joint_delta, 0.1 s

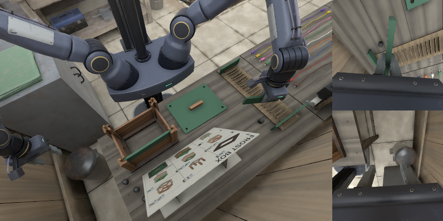R joints 80 22 48 100 -39 59 -26, 340 -500 201, 0 0 -100, 17 -99 0, 56. L joints 49 35 48 98 -60 66 -86, 466 369 189, 4 13 -99, -94 33 0, 8. Torso joints 581. Base. Camera 646 -93 777, -46 11 -88, 39 92 -9

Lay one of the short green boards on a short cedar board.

L476471542560515509509492 B500500500
